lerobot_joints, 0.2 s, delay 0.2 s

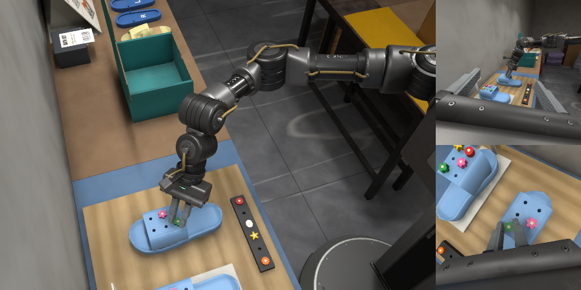R joints 80 34 -76 72 -65 -5 -102, 703 -227 957, 37 36 -86, 70 -71 0, 19. L joints 43 51 -17 126 -47 8 -114, 508 167 1201, 39 -92 -7, -89 -35 -31, 110. Torso joints 747. Camera 787 211 1878, -22 -54 -81, -94 34 3
{"right_j1.pos": 80.2, "right_j2.pos": 34.1, "right_j3.pos": -75.8, "right_j4.pos": 71.5, "right_j5.pos": -64.7, "right_j6.pos": -5.0, "right_j7.pos": -101.9, "right_grip.pos": 17, "left_j1.pos": 42.7, "left_j2.pos": 50.7, "left_j3.pos": -16.9, "left_j4.pos": 125.6, "left_j5.pos": -46.7, "left_j6.pos": 8.5, "left_j7.pos": -114.1, "left_grip.pos": 100, "t1.pos": 746.7}

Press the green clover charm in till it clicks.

{"right_j1.pos": 80.2, "right_j2.pos": 34.1, "right_j3.pos": -75.9, "right_j4.pos": 71.4, "right_j5.pos": -64.7, "right_j6.pos": -4.7, "right_j7.pos": -102.4, "right_grip.pos": 31, "left_j1.pos": 42.7, "left_j2.pos": 50.7, "left_j3.pos": -16.9, "left_j4.pos": 125.6, "left_j5.pos": -46.7, "left_j6.pos": 8.5, "left_j7.pos": -114.1, "left_grip.pos": 100, "t1.pos": 746.6}
